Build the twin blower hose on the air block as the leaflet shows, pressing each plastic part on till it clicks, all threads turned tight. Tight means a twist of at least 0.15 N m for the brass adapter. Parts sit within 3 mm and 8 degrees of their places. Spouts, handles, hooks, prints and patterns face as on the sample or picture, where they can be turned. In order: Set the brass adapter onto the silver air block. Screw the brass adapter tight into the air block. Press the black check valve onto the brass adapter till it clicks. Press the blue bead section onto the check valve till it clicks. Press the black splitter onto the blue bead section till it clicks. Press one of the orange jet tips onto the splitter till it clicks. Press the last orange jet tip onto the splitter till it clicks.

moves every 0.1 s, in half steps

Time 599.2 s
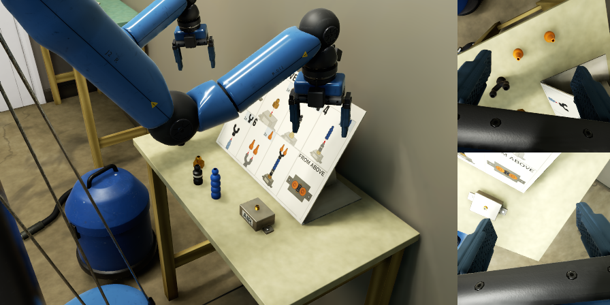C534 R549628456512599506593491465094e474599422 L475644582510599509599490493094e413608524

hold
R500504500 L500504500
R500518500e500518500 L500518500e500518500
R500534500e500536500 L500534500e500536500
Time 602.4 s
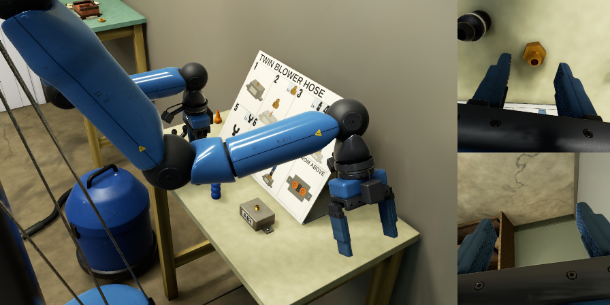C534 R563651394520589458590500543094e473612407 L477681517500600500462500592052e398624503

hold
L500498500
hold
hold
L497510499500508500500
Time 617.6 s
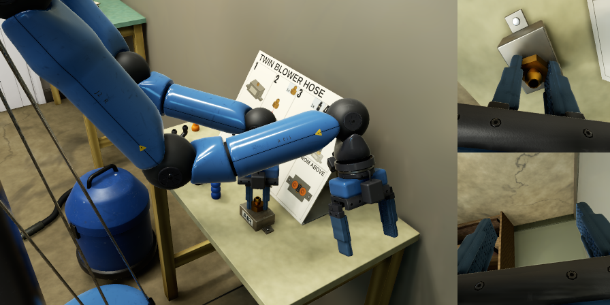C534 R563651394520589458590500543094e473612407 L516684460500600501600500492028e443605484

L500498496498606501500
L500498496498606501500
L500498496498606501500
L500498496498606501500
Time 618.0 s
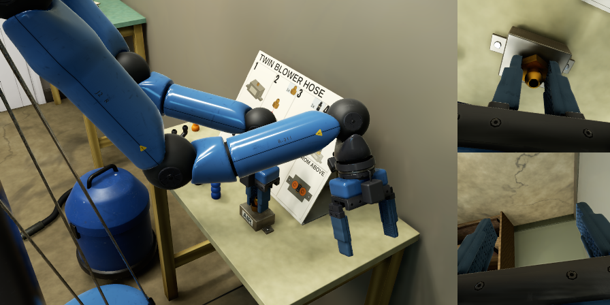C534 R563651394520589458590500543094e473612407 L517684459501600500563500422028e443605484

L500498496499606503500
L500498496501598502500
L499498498500560500500
L499498498500522500500
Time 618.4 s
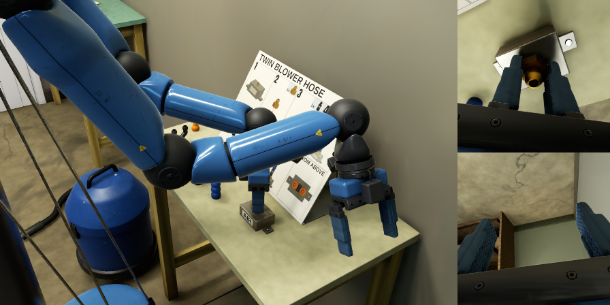C534 R563651394520589458590500543094e473612407 L517684459500600500494500400028e443605484

hold
hold
L499498498500500500514
hold
hold
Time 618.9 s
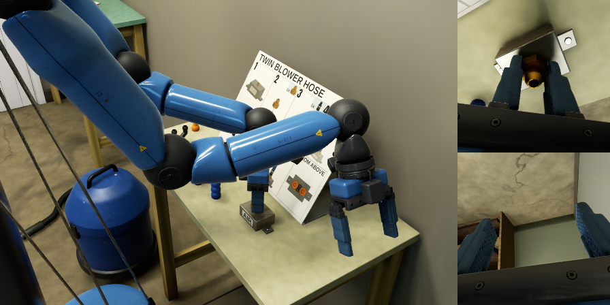C534 R563651394520589458590500543094e473612407 L517684459500600500490500401028e443605484

hold
L499498498
hold
L500500500500496500500
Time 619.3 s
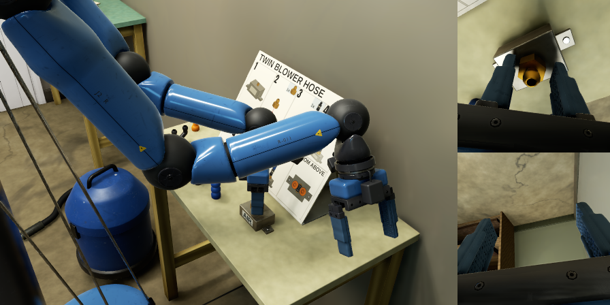C534 R563651394520589458590500543094e473612407 L517684459500600500490500401042e443605484

L499502503500488500500
L498502501500472500500
L500502500500438500500
L500500500500408500500
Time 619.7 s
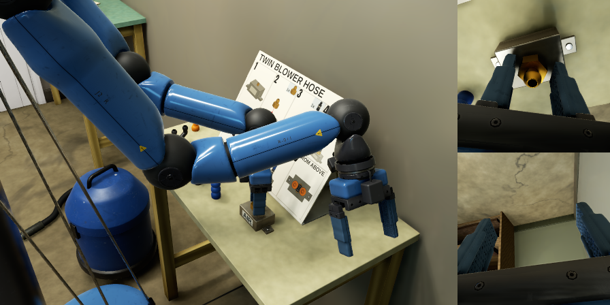C534 R563651394520589458590500543094e473612407 L516684459500600500516500401042e443604484

L500498500500394500500
L500500500500390500500
L500500500500390500500
L500498500500390500500
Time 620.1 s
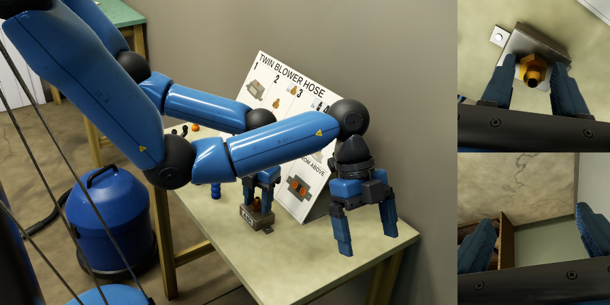C534 R563651394520589458590500543094e473612407 L517684459500600500583500444042e443604484

L500498500500390500500
L500500500500390500500
L500500500500390500500
L498500501500390500500
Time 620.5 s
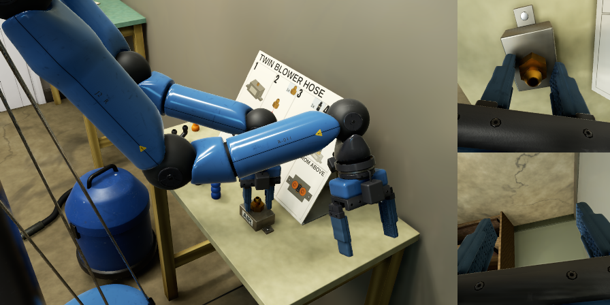C534 R563651394520589458590500543094e473612407 L517684459500600500599500514042e443604484

L498498501500390500500
L500498500500390500500
L500500500500390500500
L500500500500390500500
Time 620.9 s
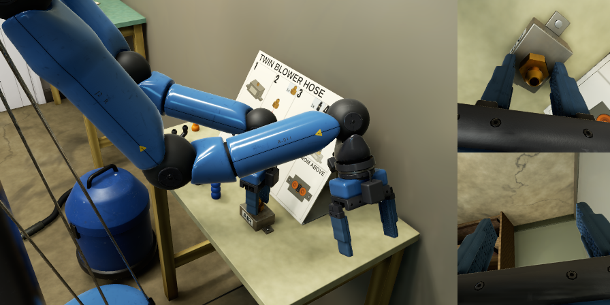C534 R563651394520589458590500543094e473612407 L517684459500600500547500588042e443604484

L500500500500390500500
L500498500500390500500
L498498501500390500500
L498500501500390500500
